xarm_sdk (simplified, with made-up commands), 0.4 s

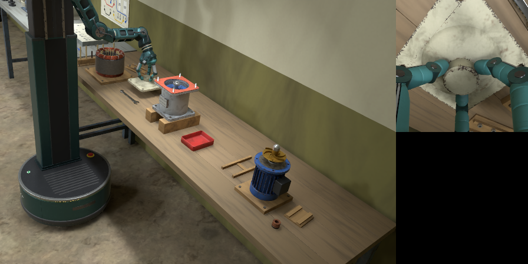R 143 432 89, 1 -1 -100, -97 -26 0, 39, tips 0 -28 152, 23 13 152, -25 15 151. Base. Camera 1871 -698 986, -64 58 -51, 61 78 13
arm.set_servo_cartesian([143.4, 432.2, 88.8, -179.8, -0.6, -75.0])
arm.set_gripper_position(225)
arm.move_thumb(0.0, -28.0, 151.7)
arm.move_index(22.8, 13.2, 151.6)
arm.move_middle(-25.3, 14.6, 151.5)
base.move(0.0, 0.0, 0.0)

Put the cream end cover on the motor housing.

arm.set_servo_cartesian([147.5, 435.0, 105.9, -179.7, -0.3, -75.0])
arm.set_gripper_position(140)
arm.move_thumb(0.0, 6.7, 132.3)
arm.move_index(-17.1, -9.8, 120.6)
arm.move_middle(15.3, -9.6, 121.0)
